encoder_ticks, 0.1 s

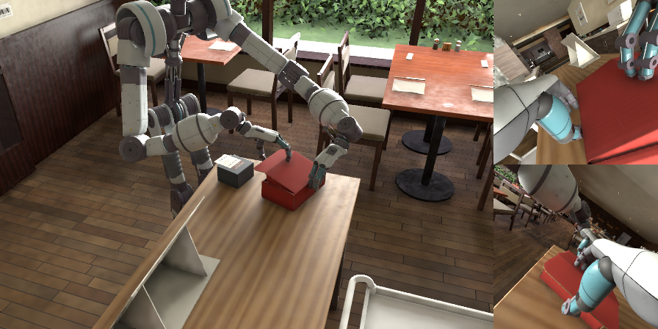R joints 20 20 -32 119 9 -60 19, 604 9 113, 31 17 -94, 86 38 35, 90, tips 22 3 154, 30 113 155, 6 113 155. L joints 66 20 -56 50 104 -65 -70, 803 28 70, -8 -28 -96, -18 95 -26, 40, tips 21 -28 153, 30 -88 155, 5 -89 155. Torso joints 554. Base. Camera 1636 -1202 1111, -59 59 -54, 71 70 -1
2281,2275,1680,3402,2146,1370,2265,90,22,3,154,30,113,155,6,113,155,2794,2273,1409,2620,3236,1307,1254,40,21,-28,153,30,-88,155,5,-89,155,554,0,0,2048

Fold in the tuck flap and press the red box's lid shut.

2304,2274,1679,3390,2172,1349,2260,90,21,2,154,29,113,155,6,114,155,2810,2252,1407,2566,3248,1263,1270,41,22,-28,153,30,-88,155,5,-89,155,554,0,0,2048
